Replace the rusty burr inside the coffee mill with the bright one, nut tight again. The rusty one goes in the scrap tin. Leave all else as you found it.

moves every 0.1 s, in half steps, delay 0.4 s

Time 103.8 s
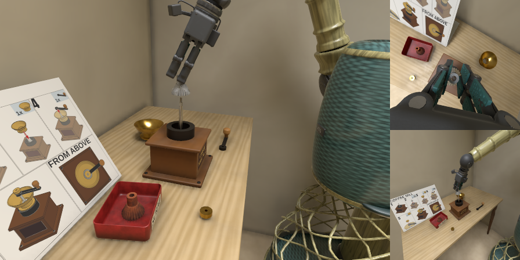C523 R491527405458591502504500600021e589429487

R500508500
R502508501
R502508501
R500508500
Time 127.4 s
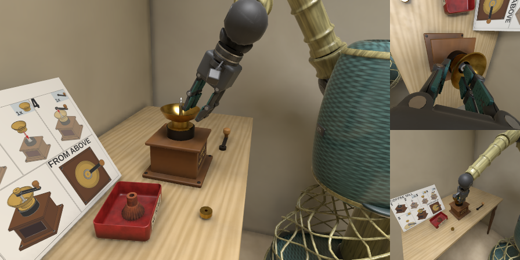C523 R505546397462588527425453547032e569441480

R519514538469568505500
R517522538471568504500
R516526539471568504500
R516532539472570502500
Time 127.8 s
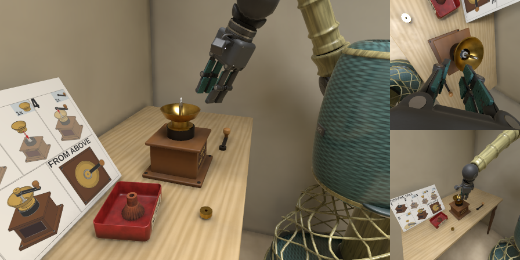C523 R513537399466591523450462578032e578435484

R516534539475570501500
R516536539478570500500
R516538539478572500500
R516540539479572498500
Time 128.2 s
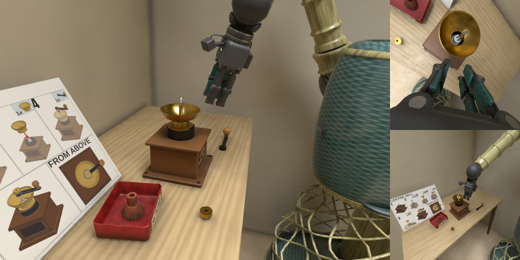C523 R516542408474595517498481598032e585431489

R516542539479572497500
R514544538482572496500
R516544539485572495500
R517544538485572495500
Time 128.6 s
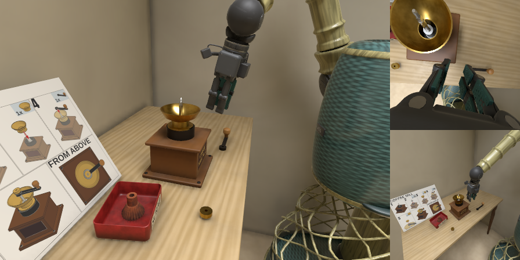C523 R520550416481597512549499587032e591428489

R517546538486574493500
R516546539488572492500
R514546538490570493500
R514552534493564492500
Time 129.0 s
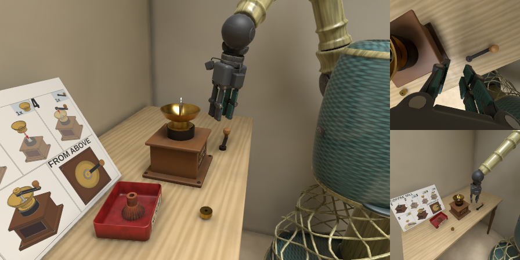C523 R523560425490599507587506549032e594427488

R511558528495552493500
R507554517496532496500
R504542506499514497500
R502522501
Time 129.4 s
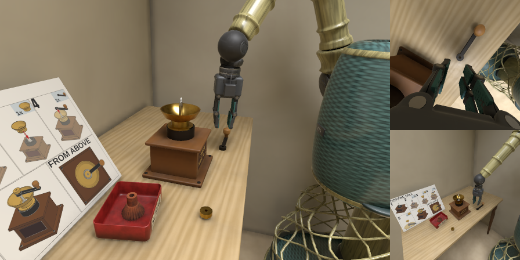C523 R527569432497600502600503502032e595426485

hold
hold
hold
R501510503500500500510
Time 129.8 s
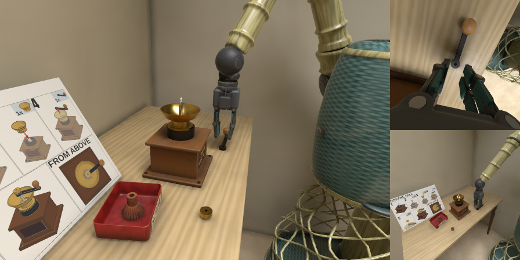C523 R528581436501600499597499475032e589429481

R500522504
R502530505501502503500
R503532504
R502530501
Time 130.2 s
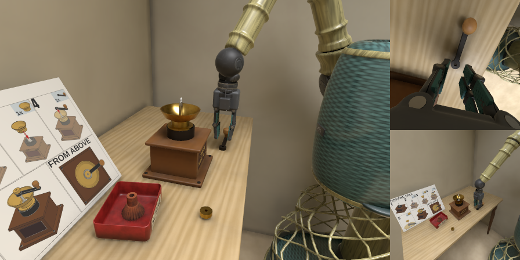C523 R528581436501600499597499476033e589429480

R499528502
R499526502
R500522500
R501512498
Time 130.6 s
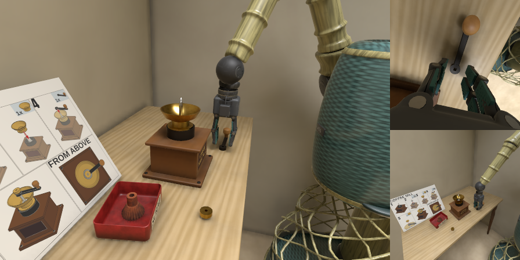C523 R529587437500600500597500475042e586431477

hold
hold
R500500500500500500470
hold
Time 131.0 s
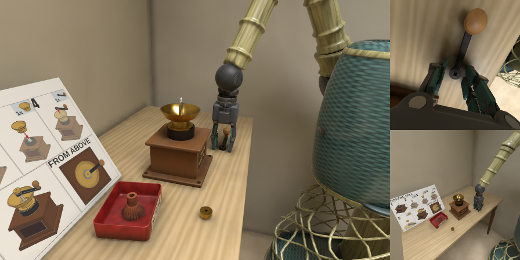C523 R528593437500600500597500475042e582433475

hold
hold
hold
hold
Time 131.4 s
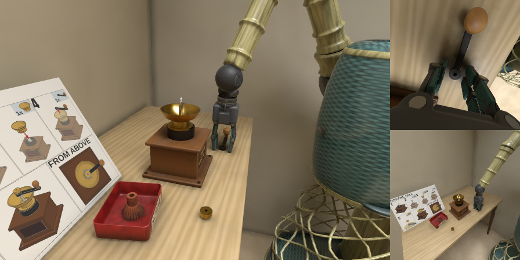C523 R529593437500600500597500475038e581434474

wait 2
R500480500
R500456500
R497430496
R491412491
R484398483
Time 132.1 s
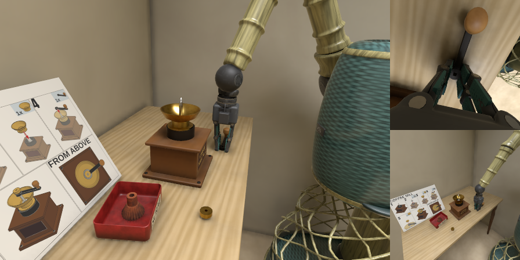C523 R529593437500600500597500475020e581434474

R478392478
R471394472
R463398466
R456402458e517494493
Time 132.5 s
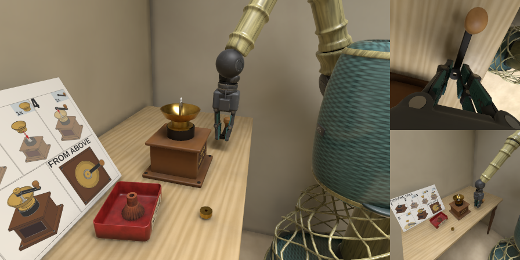C523 R528579437499600499597501475020e590428480

R450410453
R443418445
R434428439
R430442434
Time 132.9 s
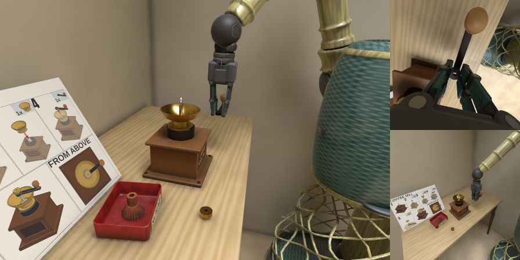C523 R521556431499600499597500475020e600424485

R427456431
R432478435
R441500444
R463522466
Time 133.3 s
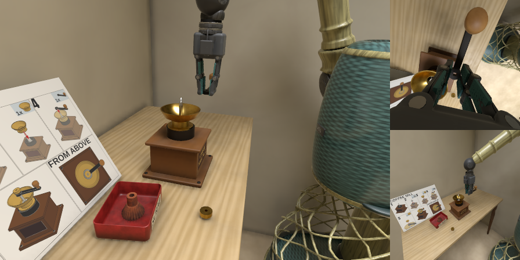C523 R509538420500600500597500475020e598425480

R487530487
R498522499
hold
hold
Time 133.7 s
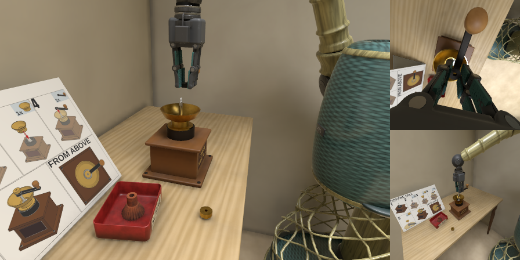C523 R495532406500600500597500475020e587431470

hold
R502500501
R503502504501498498500
R502506505503496499500
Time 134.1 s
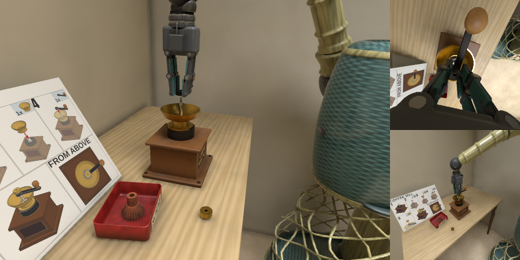C523 R493537404500600499597500475020e584433468

R501510503
R502510501
R500510500
R500510500
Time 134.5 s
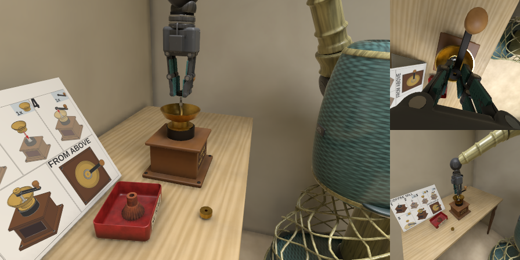C523 R493537405500600500597500476020e584433469

R500510500
R500510500
R500510500
R500510500
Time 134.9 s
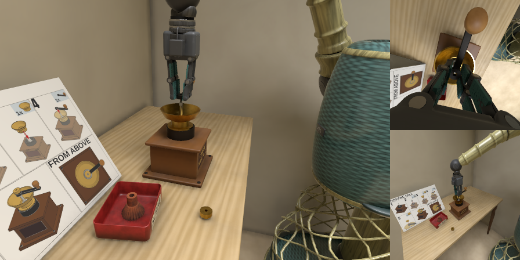C523 R493539405500600500597500476020e583433468

R501510498
R503510499
R500510500
R500510500
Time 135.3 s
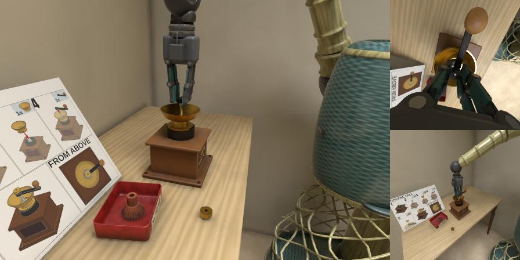C523 R493542405500600500597500476020e582434468

R500510500
R500500500
hold
hold
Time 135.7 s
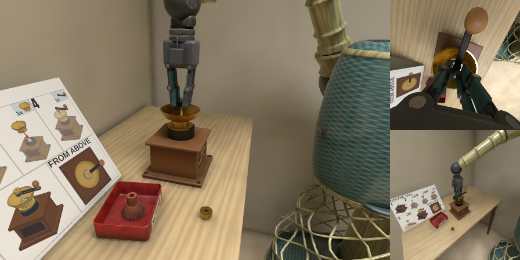C523 R493544405500600501597500476020e582434467

hold
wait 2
R500500500500500500521
hold
R501500498
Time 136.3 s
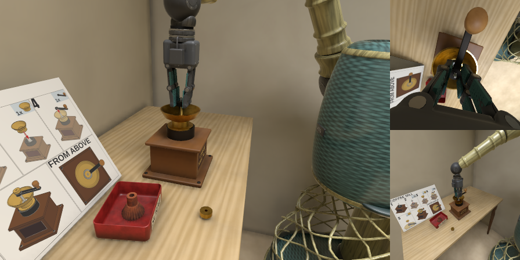C523 R493544405500600500597500476020e581435468

hold
hold
hold
hold
Re489504517
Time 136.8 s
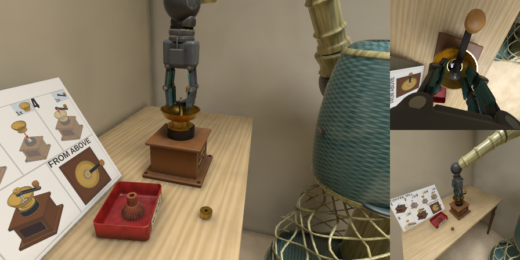C523 R493544405500600500597500476042e581435468

Re475508541
Re466514555
Re463518557
Re463522557
Re461524556
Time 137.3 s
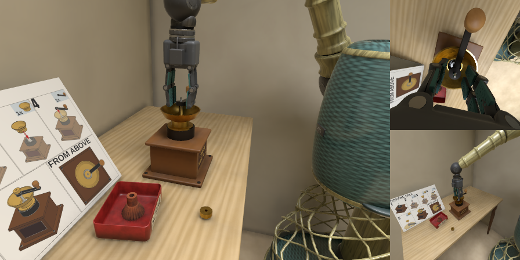C523 R493544405500600501597500476042e581435469

R502500501e459526556
Re461530552
Re462534550
Re460536549
